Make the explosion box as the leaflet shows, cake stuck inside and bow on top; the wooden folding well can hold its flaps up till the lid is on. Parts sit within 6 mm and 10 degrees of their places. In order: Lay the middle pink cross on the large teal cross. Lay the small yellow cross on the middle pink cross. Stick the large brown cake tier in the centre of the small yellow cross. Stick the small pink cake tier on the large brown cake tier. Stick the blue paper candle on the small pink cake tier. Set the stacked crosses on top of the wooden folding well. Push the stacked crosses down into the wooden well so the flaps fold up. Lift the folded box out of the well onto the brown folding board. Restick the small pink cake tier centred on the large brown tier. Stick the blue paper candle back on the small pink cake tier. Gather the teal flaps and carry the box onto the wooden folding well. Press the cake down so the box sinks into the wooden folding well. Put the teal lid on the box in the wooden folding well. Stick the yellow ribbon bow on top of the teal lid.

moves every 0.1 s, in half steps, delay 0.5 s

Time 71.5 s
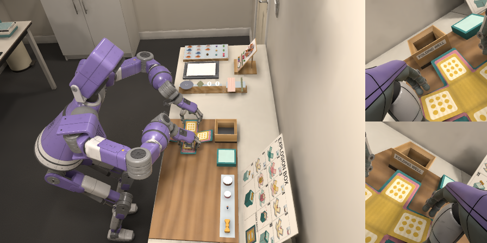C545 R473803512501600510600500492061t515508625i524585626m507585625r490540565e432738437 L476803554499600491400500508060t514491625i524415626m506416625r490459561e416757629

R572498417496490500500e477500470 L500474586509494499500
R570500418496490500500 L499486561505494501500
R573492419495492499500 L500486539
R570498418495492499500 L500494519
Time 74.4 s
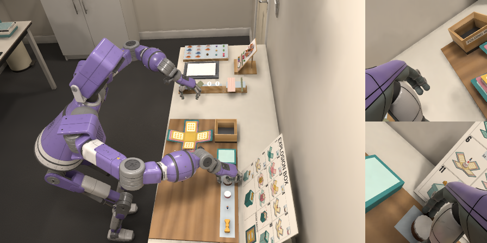C545 R516810463500600500599500512055t515512624i523582626m507582626r490540566e426743429 L476791586500600500400500500061t514491625i524415626m506415625r490460566e400748642

R500498500t500508499i500497500m500497499
R500488500i500497500r500500497
R498478504i500496499m500496499r500500497
R492470514t501506499i499495499m499495499
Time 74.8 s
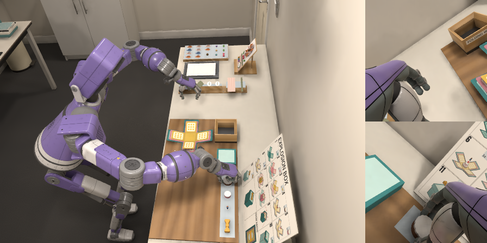C545 R516810463500600500599500512038t515520624i524573625m507573626r490540566e426743429 L476791586500600500400500500061t514491625i524415626m506415625r490460566e400748642

R483468529r500500497
R468476552r500501497
R456486571
R450490584e503490505
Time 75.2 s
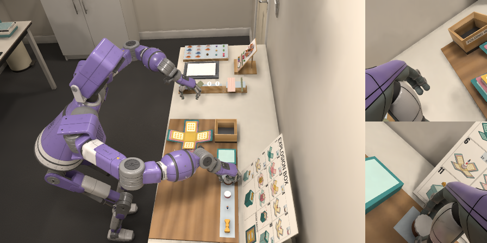C545 R516807463500600500599500512034t515523624i524572625m507572625r490541562e426742429 L476791586500600500400500500061t514491625i524415626m506415625r490460566e400748642

R448490588e510496513
R446494589
R446494589
R445498591
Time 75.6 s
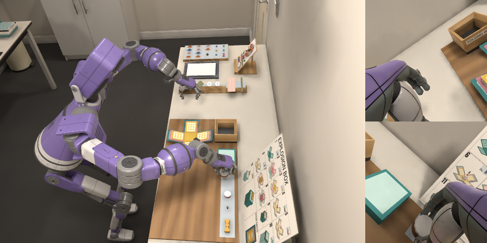C545 R510802474500600500599500512034t515522624i523571625m506571625r490541558e425738428 L476791586500600500400500500061t514491625i524415626m506415625r490460566e400748642

R448502588
R458504570e520502533
R468504552t500507499m501498500r500501499e515508526
R475504543e513520522
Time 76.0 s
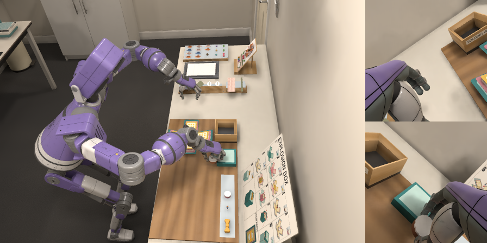C545 R498800492501600500599500512034t515522624i523571625m506571625r490542558e428736431 L476791586500600500400500500061t514491625i524415626m506415625r490460566e400748642

R473506544501498502500e509576511
R481500530e499616505
R491504505e493584500
hold
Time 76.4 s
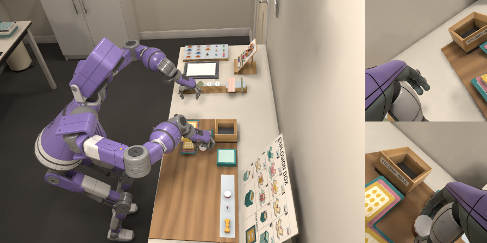C545 R489801508501600500599499512034t515522624i523571625m506571625r490542558e432736438 L476791586500600500400500500061t514491625i524415626m506415625r490460566e400747642

hold
hold
R491498493 L500492500
R478496483e491482477 L500480500
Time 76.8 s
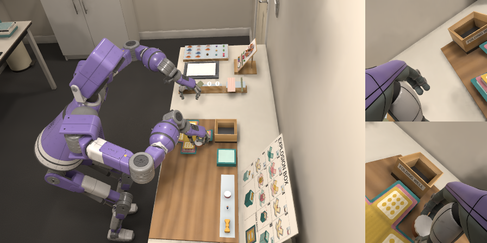C545 R485801514500600500599500512034t515522624i523571625m507572625r490542557e432753440 L476791586500600500400500500061t514491625i524415626m506415625r490460566e400748642

R457496467e482464462 L500460500502500499500
R440498454e471448448 L500446500
R431498448e463440443 L499436498
R433500447e461444447 L499440498
R450500463e470458466 L500456500
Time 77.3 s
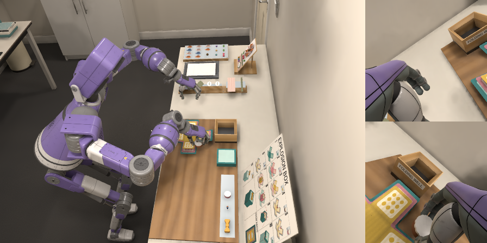C545 R484801513500600500599500513034t515522624i523571625m507572625r490542557e431752438 L476790586500600499400500500061t514491625i524415626m506415625r490460566e400747642

R470500478e481474481 L500472500
R487500489i500497500m499496499e491492493 L501486502
Re497500495
hold
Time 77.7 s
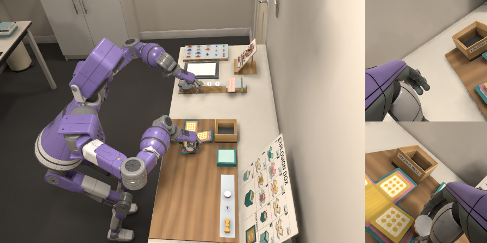C545 R471801503501600500599499513034t515522624i523571625m507572625r490542557e424740426 L476778586500600500400500500061t514491625i524415626m506415625r490460566e401744641

hold
hold
hold
B500501500
